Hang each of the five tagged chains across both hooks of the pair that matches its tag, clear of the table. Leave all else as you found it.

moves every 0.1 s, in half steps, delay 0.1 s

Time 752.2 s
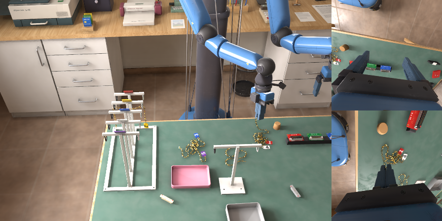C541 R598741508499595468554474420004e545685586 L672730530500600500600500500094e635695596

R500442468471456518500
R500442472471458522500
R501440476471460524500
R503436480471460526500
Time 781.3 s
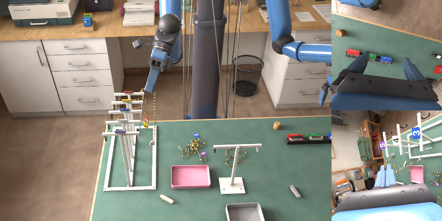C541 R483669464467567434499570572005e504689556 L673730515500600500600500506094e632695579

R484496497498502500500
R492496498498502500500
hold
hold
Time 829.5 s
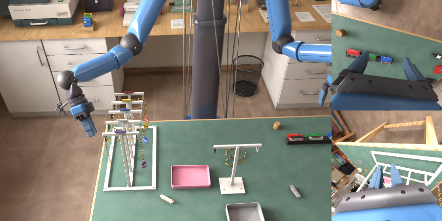C541 R424729479532585458503543590023e462678559 L673730515500600500600500506094e632695579

R510414461526518506540
R510412461529518508540
R508412459527518508540
R508412461527518508540
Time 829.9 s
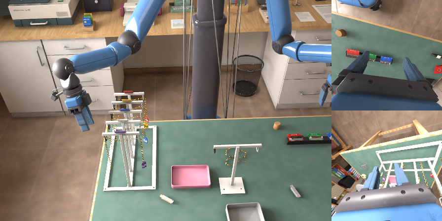C541 R426707469521595475515522596063e462668547 L673730515500600500600500506094e632695579

R508414461525520511538
R508412461523520511500
R508412461523520511500
R508412461523520513500
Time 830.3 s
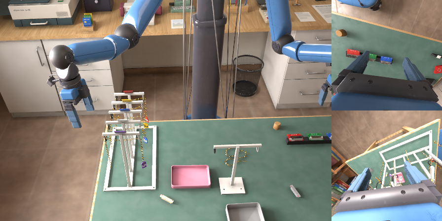C541 R427690461512599488528508596094e462651533 L673730515500600500600500506094e632695579

R508420465519518513500
R506430470515516513500
R503448478511512509500
R501464486506508506500
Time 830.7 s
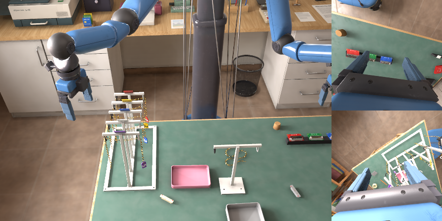C541 R429674454502600501540499592094e464632524 L673730515500600500600500506094e632695579

R500482494
hold
hold
hold
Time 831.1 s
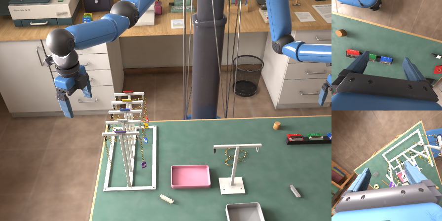C541 R429673453501600501541499591094e464628523 L673730515500600500600500506094e632695579

hold
hold
hold
hold
R500500500502500500500
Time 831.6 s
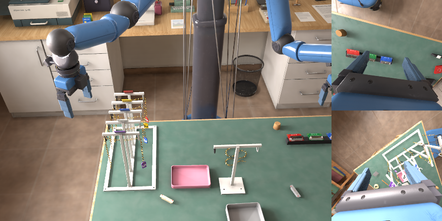C541 R429673453501600501541499591094e464628523 L673730515500600500600500506094e632695579

hold
hold
hold
hold
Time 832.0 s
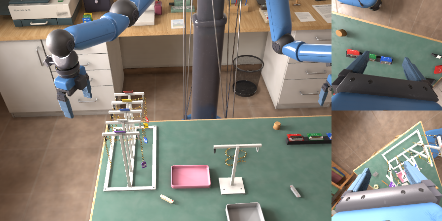C541 R429673453501600502541498591094e464627522 L673730515500600500600500506094e632695579

hold
hold
hold
hold
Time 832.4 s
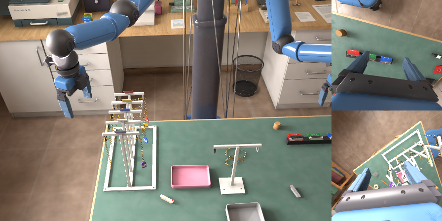C541 R429673453501600502541498591094e464627522 L673730515500600500600500506094e632695579

done
